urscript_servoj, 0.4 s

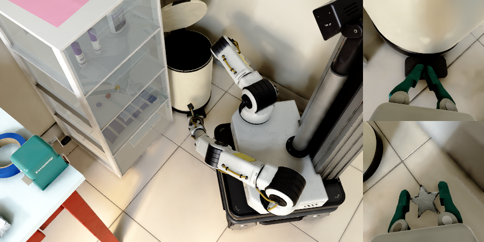R joints 68 88 -36 131 -30 -82 -152, -15 -441 67, 23 -54 -81, -93 -36 -3, 58. L joints -40 105 45 49 -137 -6 -117, 272 -381 29, -5 -75 -66, -100 7 0, 0. Torso joints 11. Camera 398 540 1559, -3 -51 -86, -99 12 -4
servoj([1.1828, 1.5377, -0.6197, 2.2800, -0.5149, -1.4330, -2.6447]) # right
rq_move(51) # right
servoj([-0.7014, 1.8401, 0.7779, 0.8505, -2.3964, -0.0968, -2.0414]) # left
rq_move(255) # left
set_torso([0.011])

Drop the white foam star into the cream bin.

servoj([1.0385, 1.3104, -0.9162, 2.4039, -0.8899, -1.5184, -2.5558]) # right
rq_move(55) # right
servoj([-0.7173, 1.8500, 0.7621, 0.8269, -2.3915, -0.1072, -2.0288]) # left
